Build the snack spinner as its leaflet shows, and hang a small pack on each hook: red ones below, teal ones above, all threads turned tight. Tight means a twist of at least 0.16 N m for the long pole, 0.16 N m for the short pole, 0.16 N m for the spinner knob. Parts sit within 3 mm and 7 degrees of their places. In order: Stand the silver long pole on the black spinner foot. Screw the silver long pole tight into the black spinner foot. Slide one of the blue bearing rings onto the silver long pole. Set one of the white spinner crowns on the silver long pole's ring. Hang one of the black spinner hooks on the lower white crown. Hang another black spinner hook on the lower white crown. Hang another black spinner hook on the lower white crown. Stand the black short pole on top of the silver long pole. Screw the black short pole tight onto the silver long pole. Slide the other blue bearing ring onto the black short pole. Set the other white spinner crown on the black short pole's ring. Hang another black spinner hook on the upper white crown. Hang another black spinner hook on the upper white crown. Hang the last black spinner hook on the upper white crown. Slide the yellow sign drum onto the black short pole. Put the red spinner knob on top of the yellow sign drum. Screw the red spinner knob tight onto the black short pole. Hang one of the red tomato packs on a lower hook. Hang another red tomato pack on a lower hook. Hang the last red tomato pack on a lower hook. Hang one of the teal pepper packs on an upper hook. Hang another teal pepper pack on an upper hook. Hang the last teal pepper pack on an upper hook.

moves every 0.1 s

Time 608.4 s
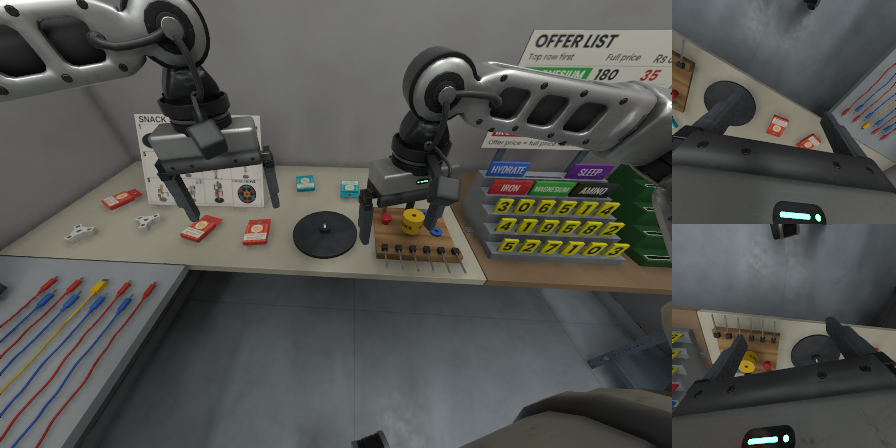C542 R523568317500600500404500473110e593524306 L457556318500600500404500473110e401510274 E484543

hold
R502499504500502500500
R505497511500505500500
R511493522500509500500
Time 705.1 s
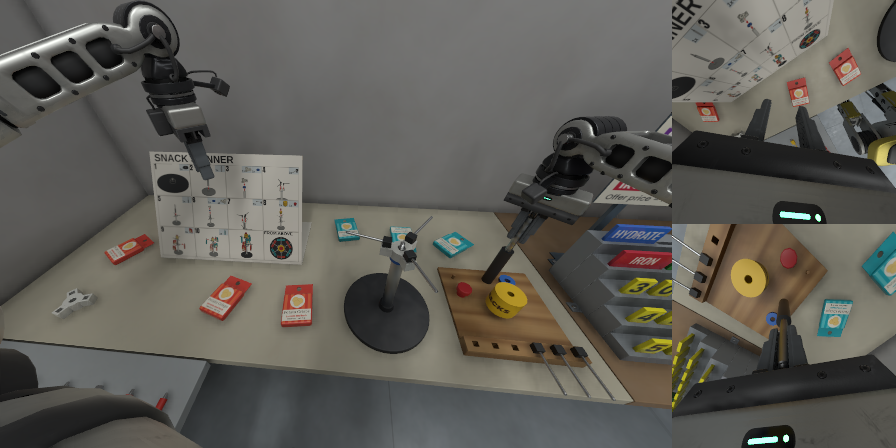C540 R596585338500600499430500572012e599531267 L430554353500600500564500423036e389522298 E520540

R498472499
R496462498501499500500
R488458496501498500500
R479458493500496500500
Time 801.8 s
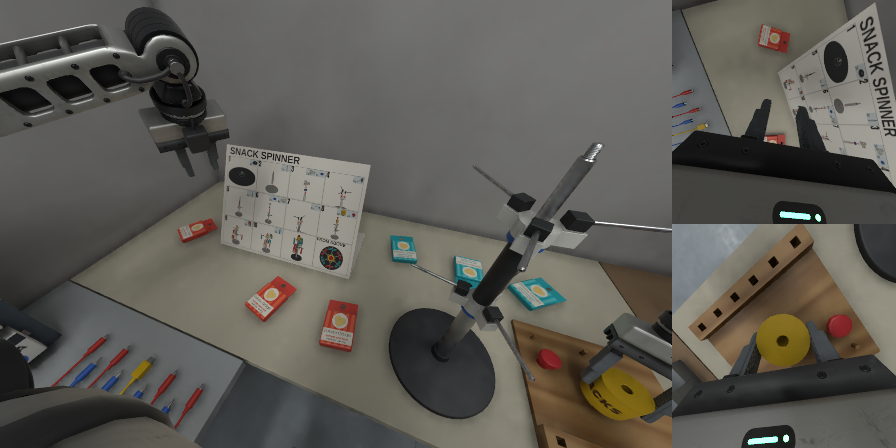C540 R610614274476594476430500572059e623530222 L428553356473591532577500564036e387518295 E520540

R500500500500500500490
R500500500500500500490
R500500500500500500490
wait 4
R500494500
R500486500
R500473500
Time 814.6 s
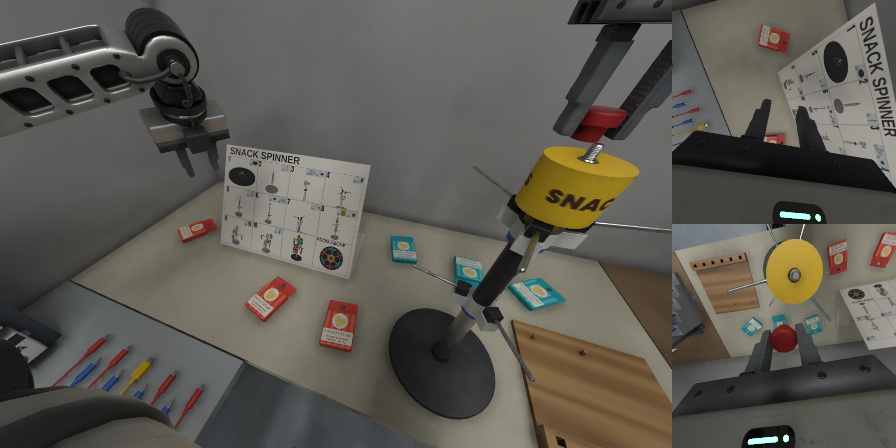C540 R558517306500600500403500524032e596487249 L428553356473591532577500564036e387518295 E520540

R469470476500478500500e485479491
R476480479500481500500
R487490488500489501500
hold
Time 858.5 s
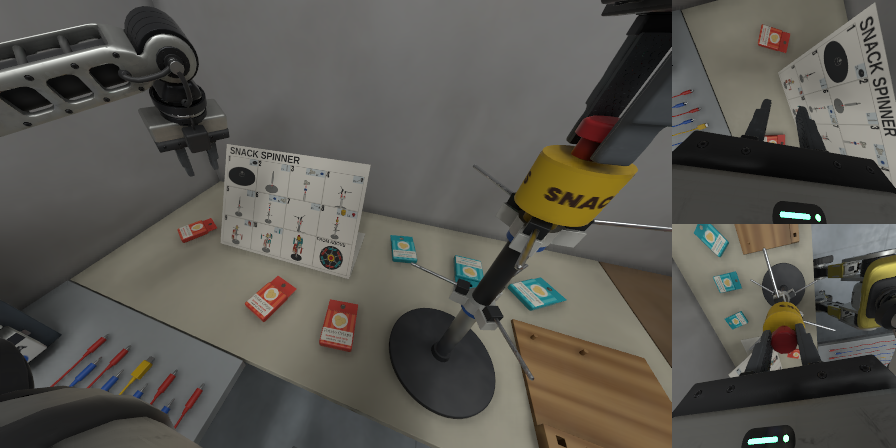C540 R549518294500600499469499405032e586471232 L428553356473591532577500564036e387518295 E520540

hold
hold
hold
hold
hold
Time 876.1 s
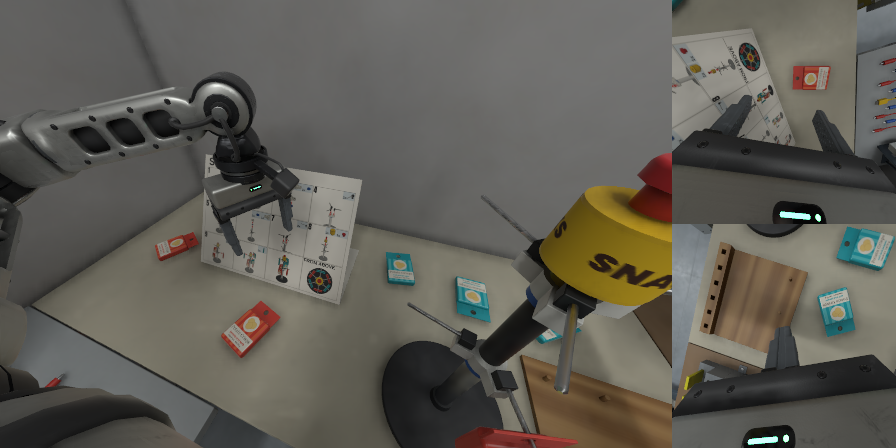C540 R624588280458591493483500598000e623523218 L464571322500600500423500436086e395528305 E520540

L492503502500497500504
L483508504500492500500
L469514507500486500500
L456519510500481499500
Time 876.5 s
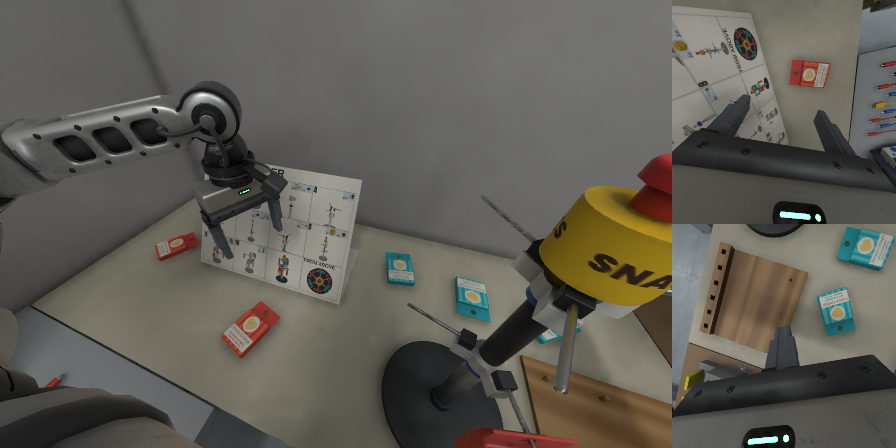C540 R624588280458590493483500598000e623523218 L456574324500600500431500427090e390530299 E520540

L449523511499478499500
L447524512499477500500
L447524514500476500500
L448524515500476499500
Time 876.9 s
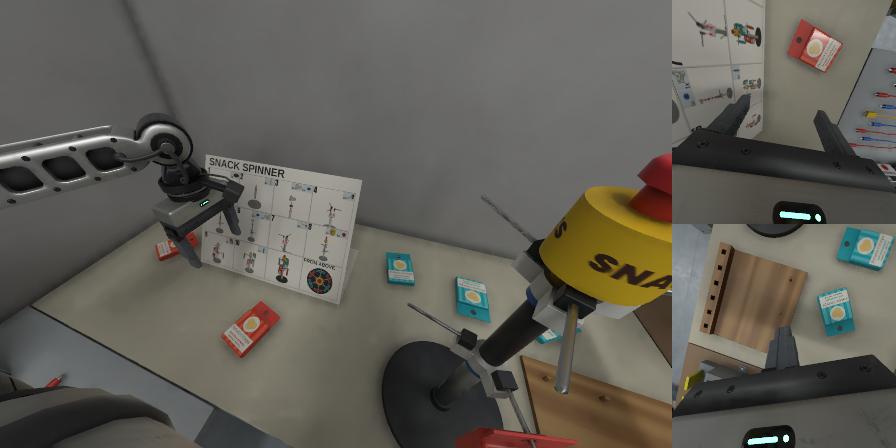C540 R624588280458590493483500598000e623523218 L433585330502600499461500408090e378532283 E520540

L449524518500477499500
L450524521500477500500
L452524524500476500500
L454524527501476500500
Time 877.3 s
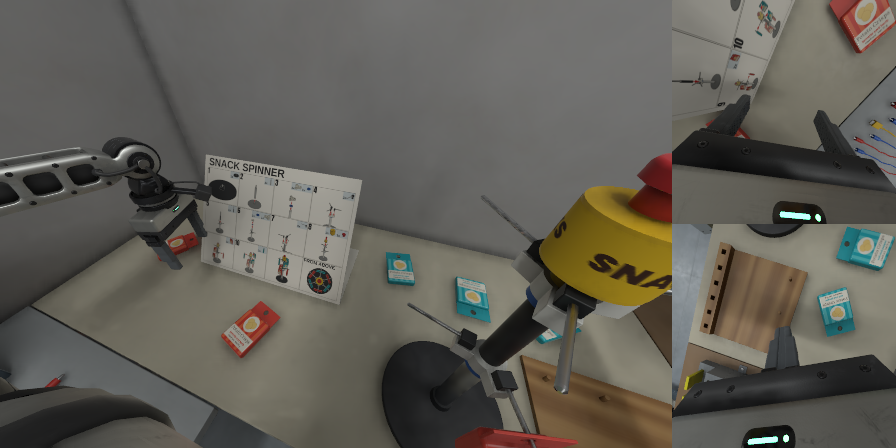C540 R624588280458591493483500598000e623523218 L411595339503600499497499400090e375532276 E520540

L455524531501477500500
L457523534500477500500
L459524536500476500500
L460524536501477499500
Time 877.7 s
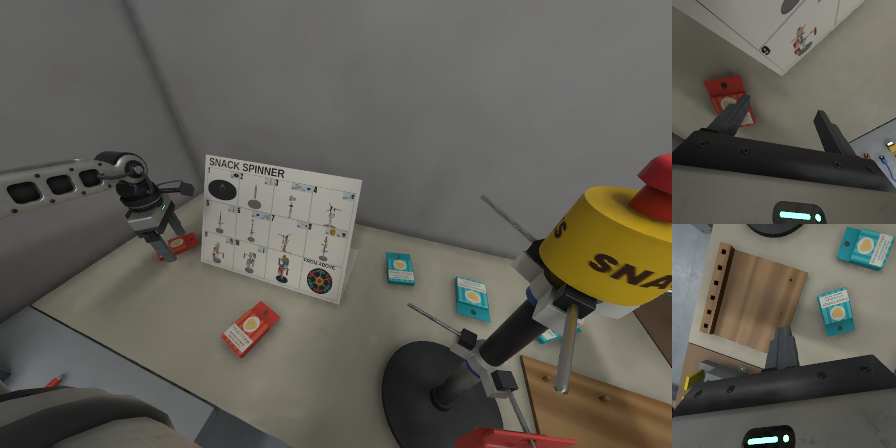C540 R624588280458591493483500598000e623523218 L391606353504600500533499406090e379535284 E520540

L465521533502479500500e517508530
L469518530501482500500e522508530
L476514526501485500500
L483511519501489500500
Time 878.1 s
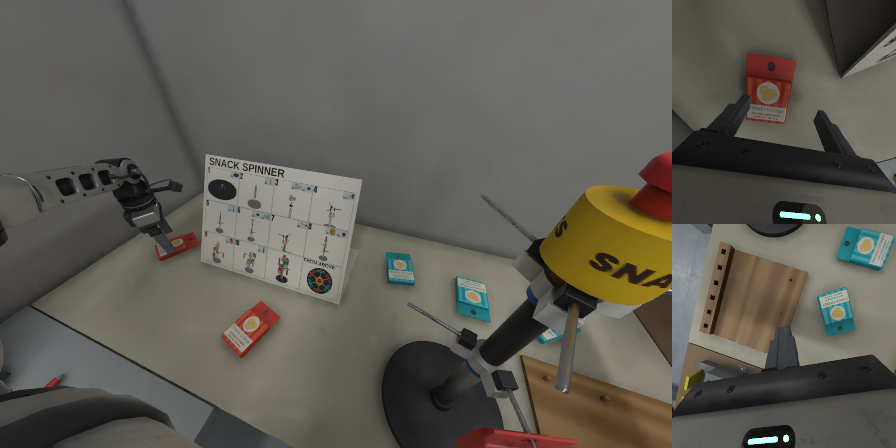C540 R624587280458591493483500598000e623523218 L376614366504600502559499419090e388539297 E520540

L491506511501494500500
L497502505
hold
hold
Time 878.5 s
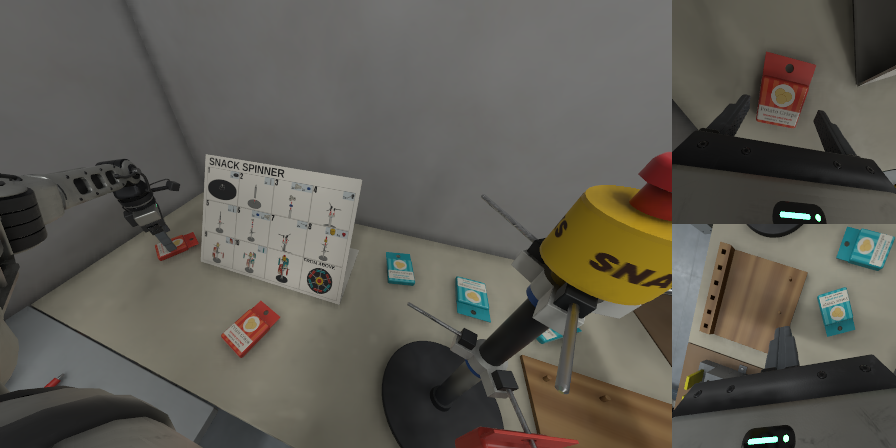C540 R624587280458591493483500598000e623523218 L373616369504600503563500422090e392541301 E520540

hold
hold
L500506502
L499512502
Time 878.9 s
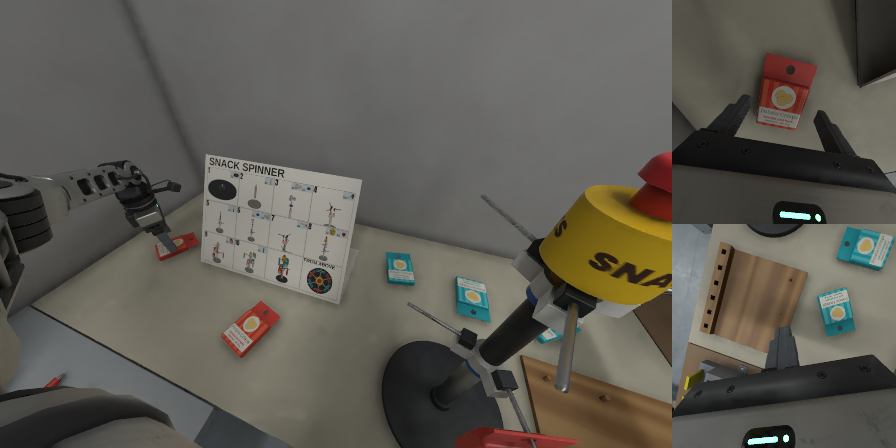C540 R624587280458591493483500598000e623523218 L374618369504600503563500422090e393542302 E520540

L499518502
L499520501
L500514501
L500507501
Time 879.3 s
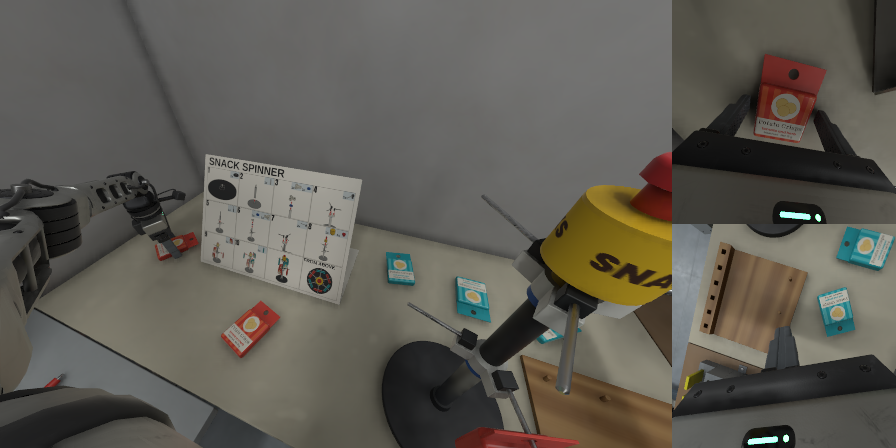C540 R624587280458591493483500598000e623523218 L373625370504600503563500422090e397547305 E520540

hold
hold
L500500500500500500460
L500500500500500500460
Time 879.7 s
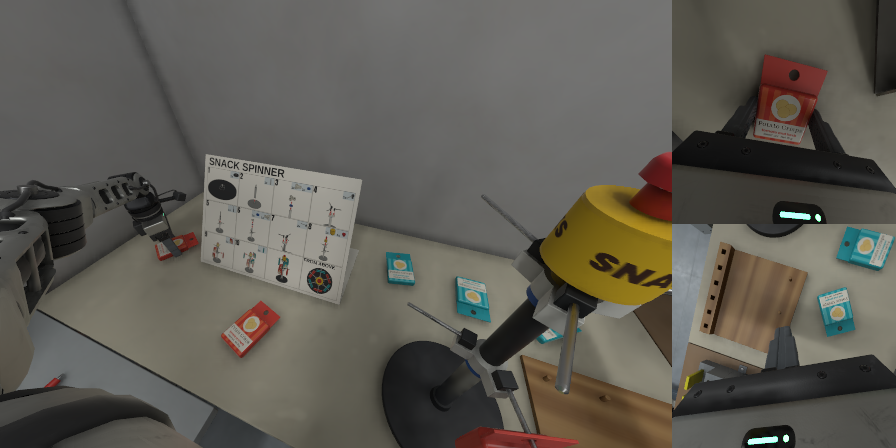C540 R624587280458591493483500598000e623523218 L373625370504600503563500422069e398547305 E520540

L500500500500500500460
L500500500500500500490
L500500500500500500490
L500500500500500500490
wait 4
L500494500
L500488499
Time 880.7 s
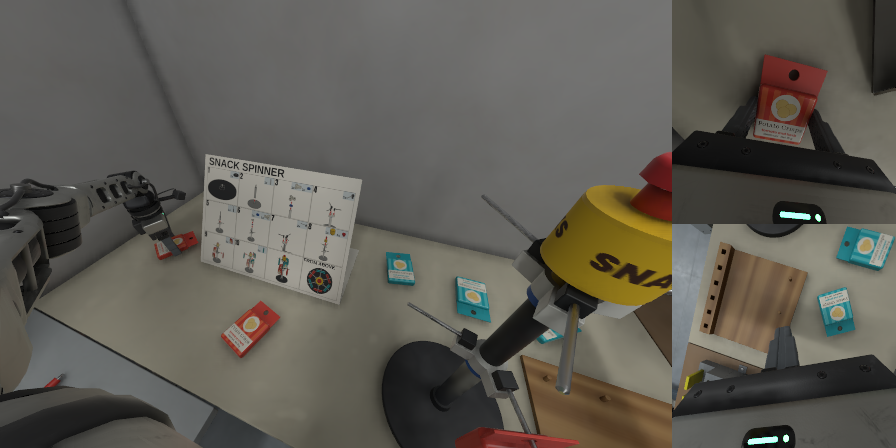C540 R624587280458591493483500598000e623523218 L373623370504600503563500422069e397547305 E520540

L501479497501500499500
L504472495502501497500
L511473488505503493500
L518477481508505489500
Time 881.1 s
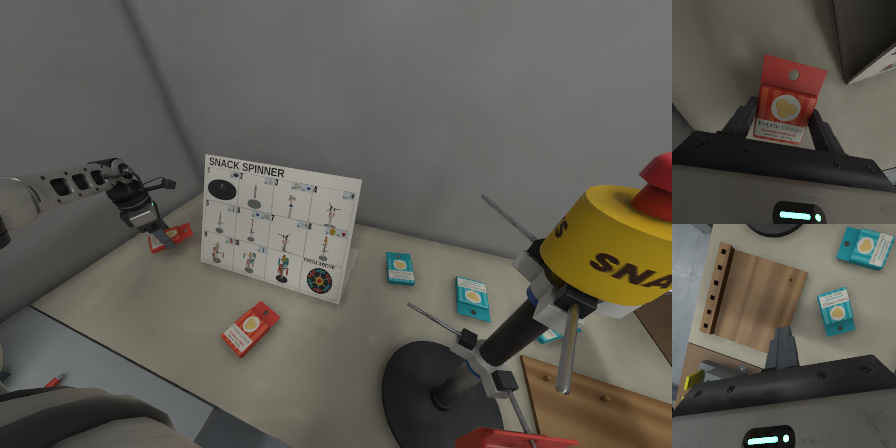C540 R624587280458591493483500598000e623523218 L377612366511599509560500420069e387539296 E520540

L524478474510506486500
L532477467511508483500
L539478463510511483500
L544481463507513486500
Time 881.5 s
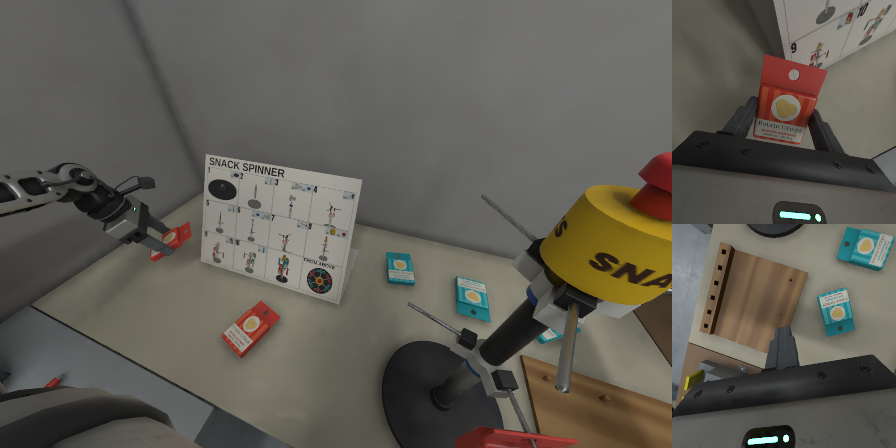C540 R624587280458591493483500598000e623523218 L391603351535591520549501413069e374532273 E520540

L547484466504514491500
L550488468501516497500
L552492469499517501500
L552494470498518503500e499501498
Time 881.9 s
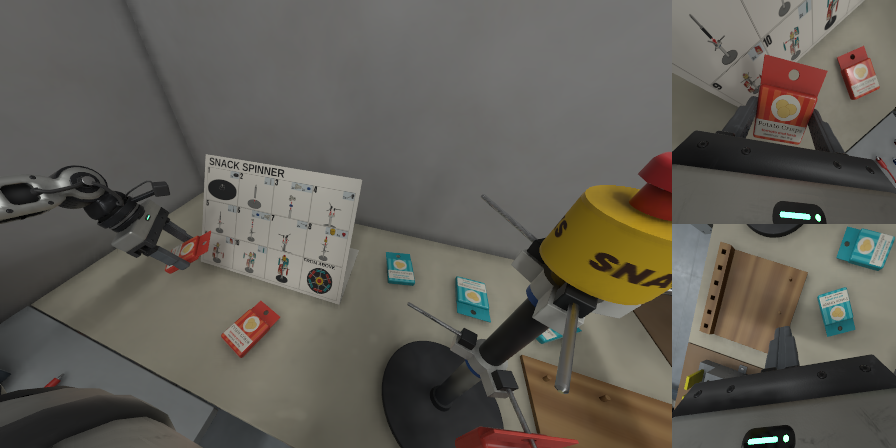C540 R624587280458591493483500598000e623523218 L414598337542590512526501403069e372528264 E520540

L553495472498518503500e501504505
L555496473499517501500e502503510
L556497474499516497500e503503513
L557496475500516492500e503504514
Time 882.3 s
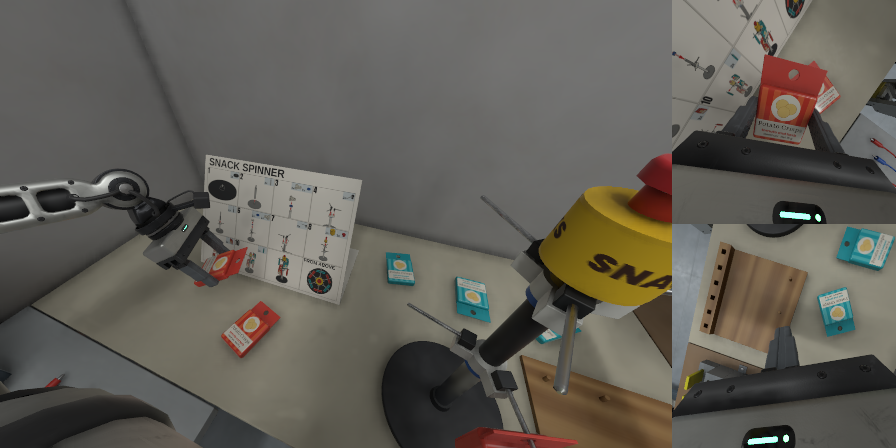C540 R624588280458591493483500598000e623523218 L438596325544590500500500400069e372530267 E520540

L558496475499515487500
L559496475498514482500
L560496475497514478500
L560495476495513475500
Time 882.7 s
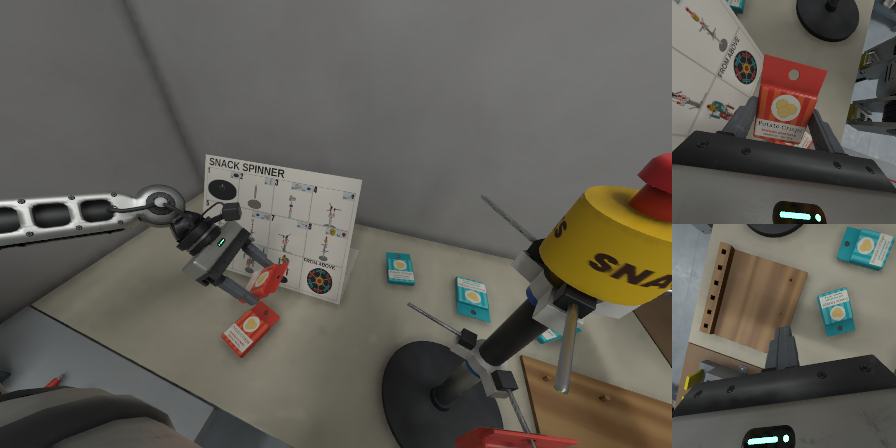C540 R624587280458591493483500598000e623523218 L465594314566574485478500402069e375532276 E520540

L560495477493512473500
L560494477492512472500
L559494477490512472500
L558494477489512473500e532529540
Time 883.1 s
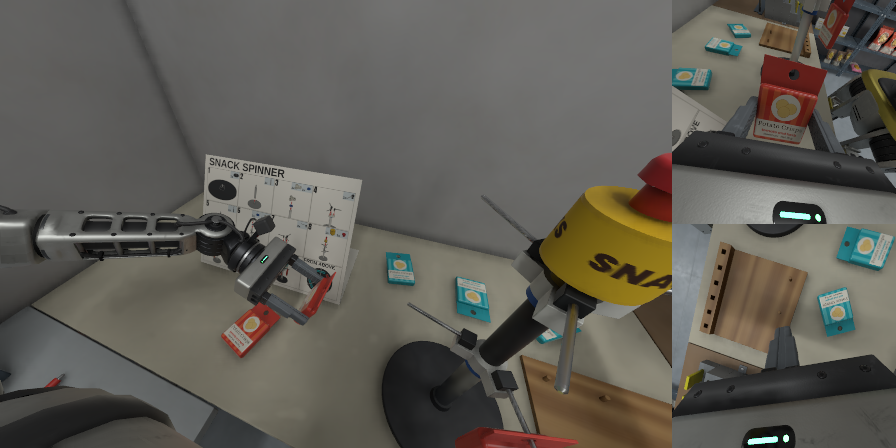C540 R624587280458591493483500598000e623523218 L491591303584538462459499409069e384541291 E520540

L556494478488511474500e538537536
L553494479487510476500e543544529
L546495482488509479500
L532496488492506486500
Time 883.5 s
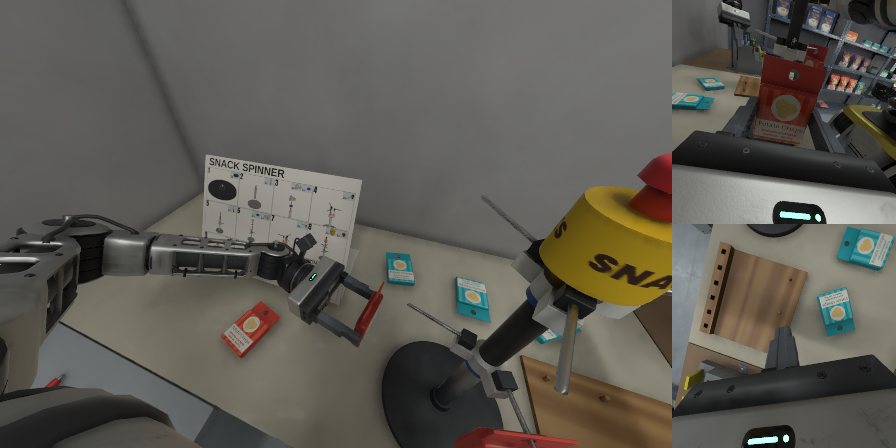C540 R624588280458591493483500598000e623523218 L513589293583501445445500417069e401558304 E520540

L518498493495503492500
L507500497
L502500500499500499500
L500500500500500500500
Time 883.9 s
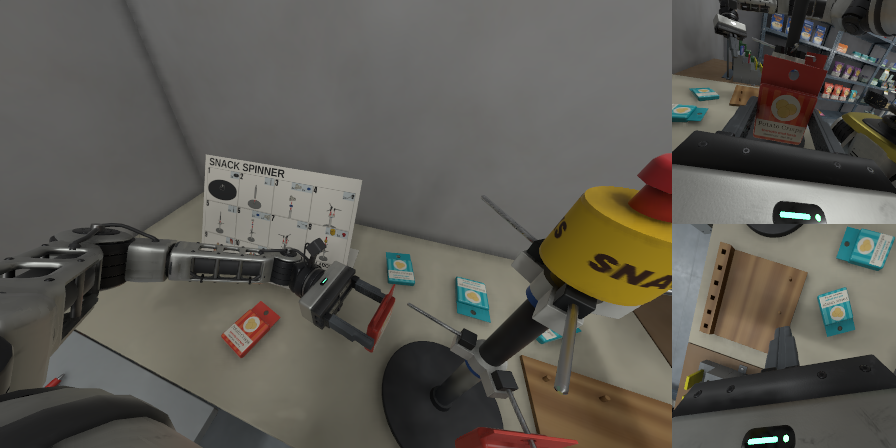C540 R624588280458591493483500598000e623523218 L516588292582495444443500418069e406563305 E520540

hold
L500499500
L502496500
L504492498
L506486496500501500500
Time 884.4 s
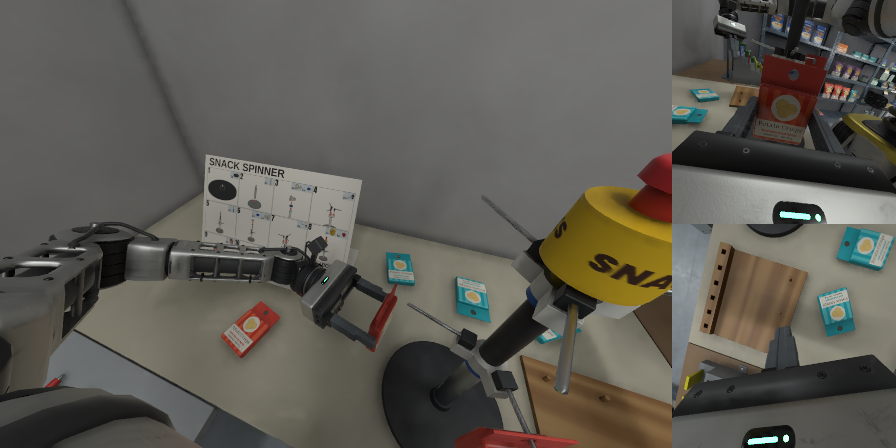C540 R624588280458591493483500598000e623523218 L517587292582495444444500417069e406563305 E520540

L508484495
L510487495
L510492494
L510497493
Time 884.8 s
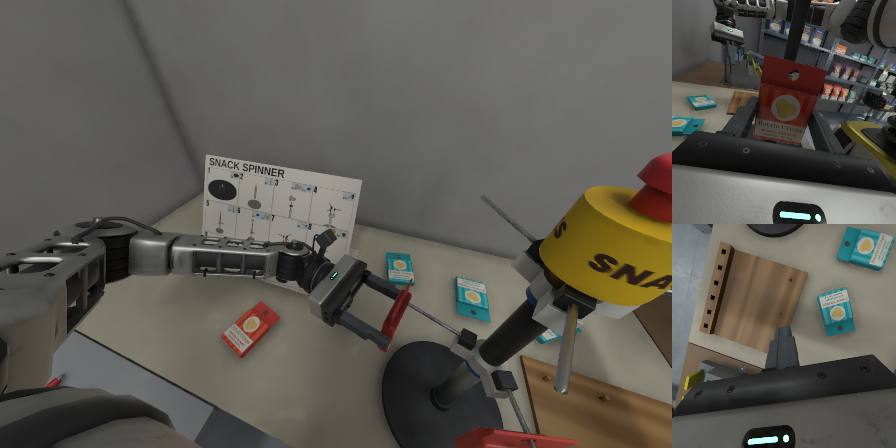C540 R624588280458591493483500598000e623523218 L521581290582495443443500418069e408562307 E520540

L511500492
L511502493
L511503493
L511503493
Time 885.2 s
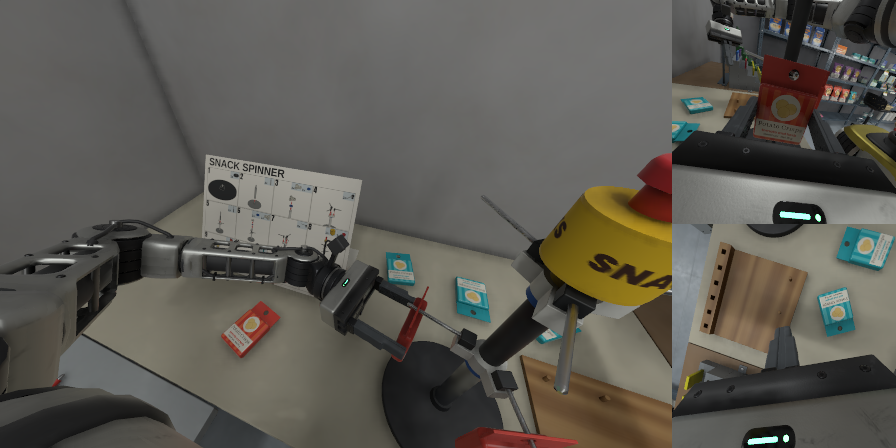C540 R624588280458591493483500598000e623523218 L526582286582495443443500418069e412564308 E520540

L509503494
L505503497
L502502499e503499502
L501501499
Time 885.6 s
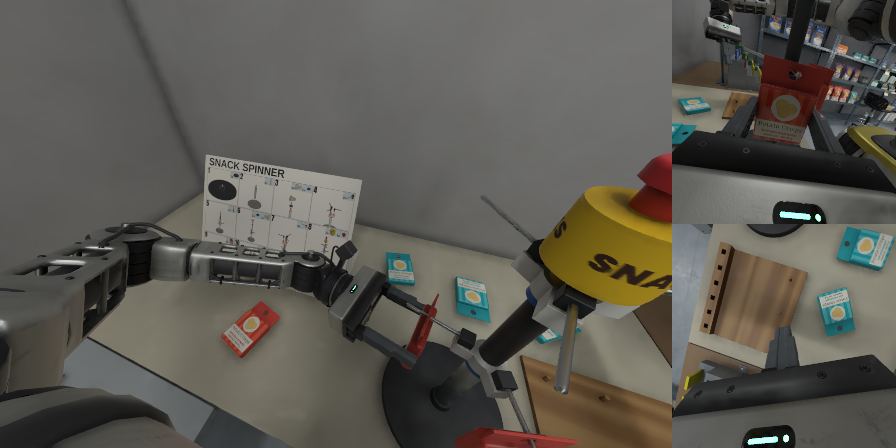C540 R624588280458591493483500598000e623523218 L528583284582495443443500418069e414566309 E520540

hold
hold
L500500500500500500517
hold
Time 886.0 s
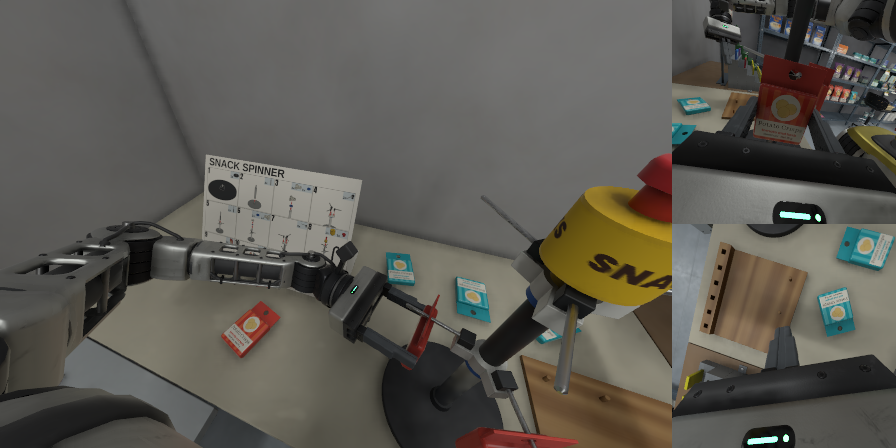C540 R624588280458591493483500598000e623523218 L528583284582495443443500418083e414565309 E520540

hold
hold
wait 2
L495500503
L489499508
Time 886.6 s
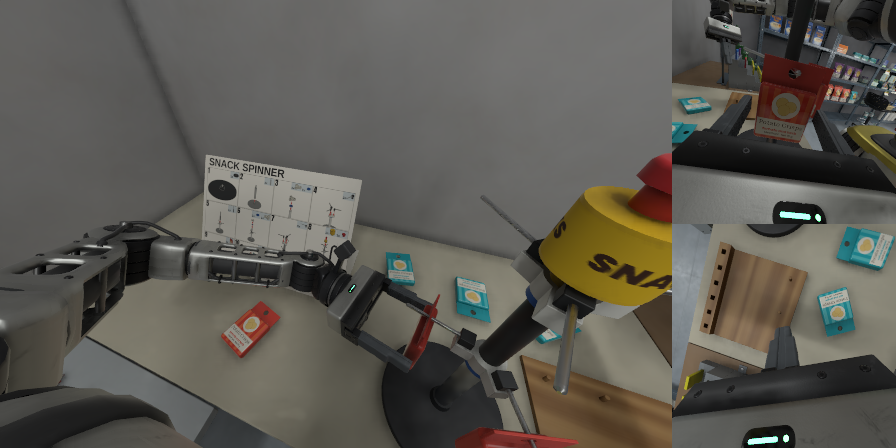C540 R624588280458591493483500598000e623523218 L528583285582495443443500418086e414565308 E520540

L481492515
L474483522
L468473528501500501500
L465468531501500501460
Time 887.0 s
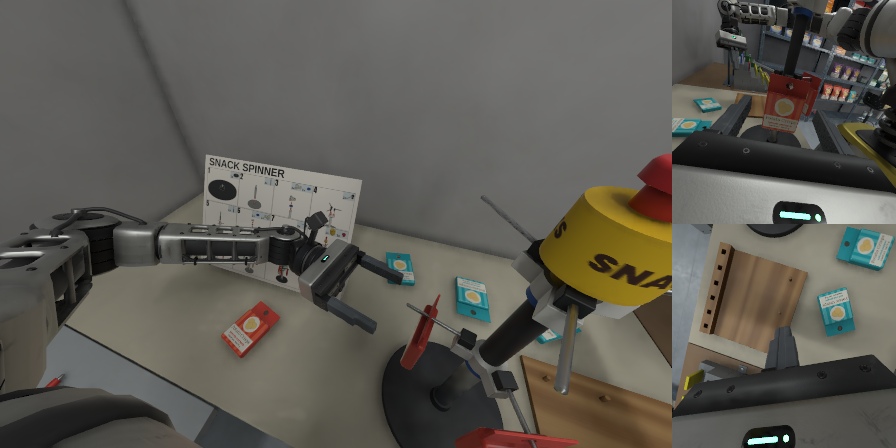C540 R624588280458591493483500598000e623523218 L515574296582496443443500418086e405558307 E520540

L463473532501501501460e478473494
L462483532501501502460
L463498531501500502460
L467510527502500503460
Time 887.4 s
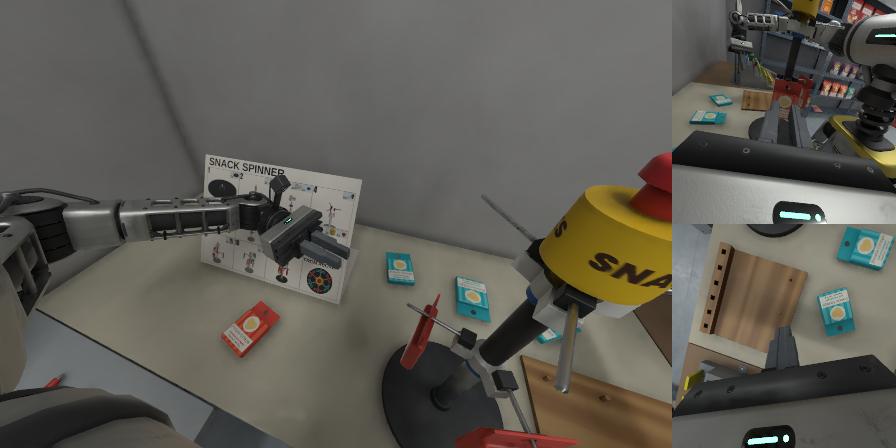C540 R624587280458591493483500598000e623523218 L498569310582500443443500418000e396548303 E520540

L485512514502500503485
L509508501
L532504487501501501500
L547499477e522507516
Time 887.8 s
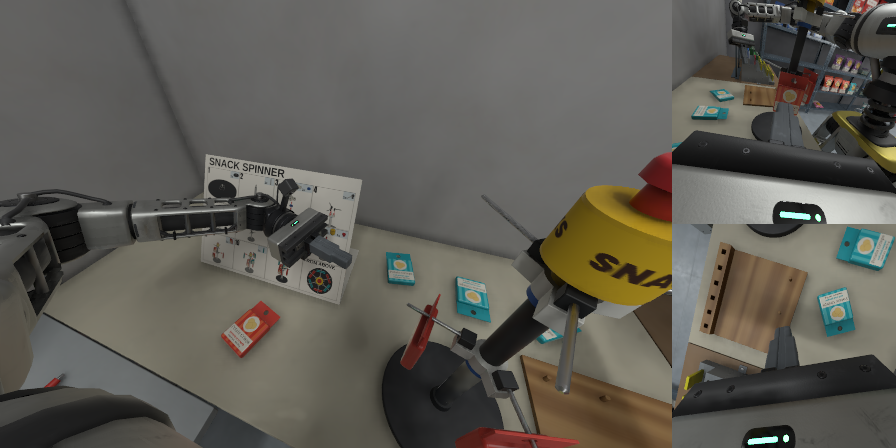C540 R624587280458591493483500598000e623523218 L505571308582503442442500418000e398550305 E520540

L554495473e527507518
L552495473500499500500e529508517
L542496474
L529497475
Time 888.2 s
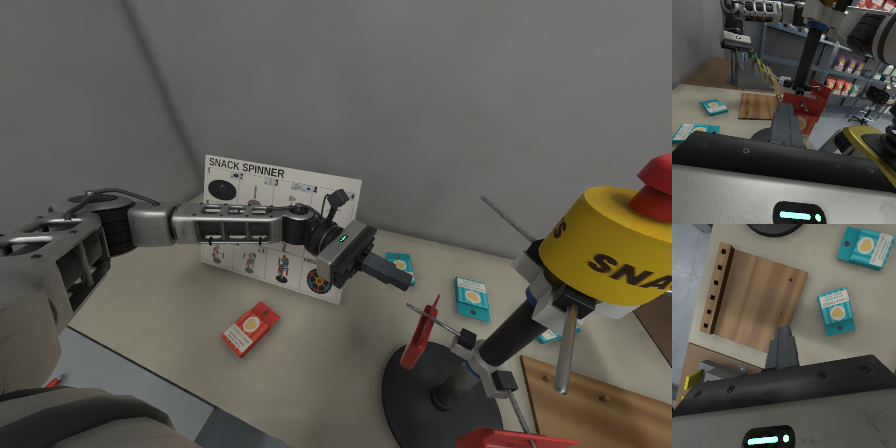C540 R624588280458591493483500598000e623523218 L525569296582503443443500418000e410553312 E520540

L509499475500500500500
L492500476500502500500
L485500476500504500500
L485500475500505500500
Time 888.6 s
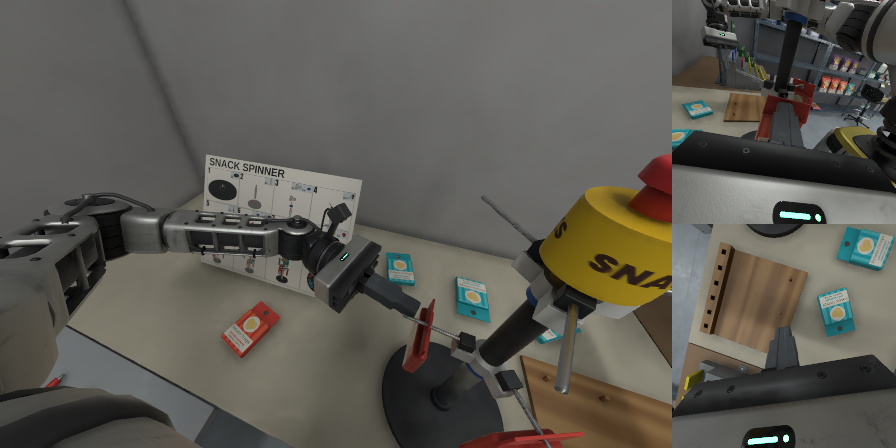C540 R624588280458591493483500598000e623523218 L522569285579503439439500421000e409554311 E520540

L488500473500506500500
L491500472500507500500e499498500
L495500472500507500500e503498503
L498500475500506500500
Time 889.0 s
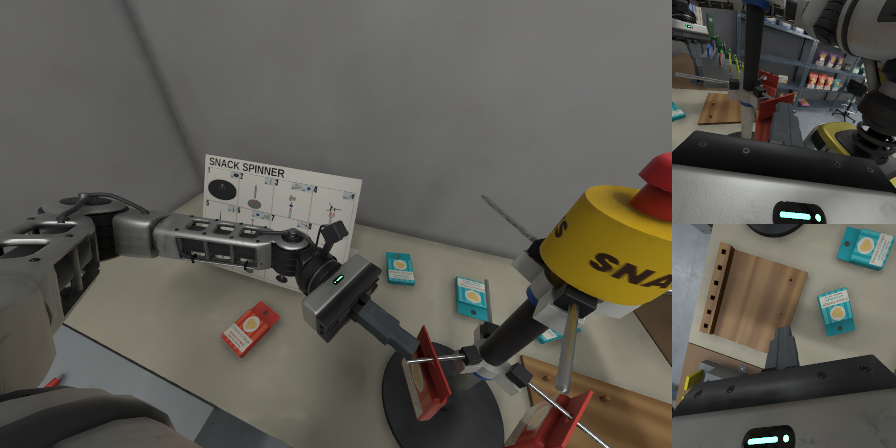C540 R624587280458591493483500598000e623523218 L519569273573503432432500427000e407553310 E520540

L500500486500504500500
L500500497500503500500
L499500503
L500500504
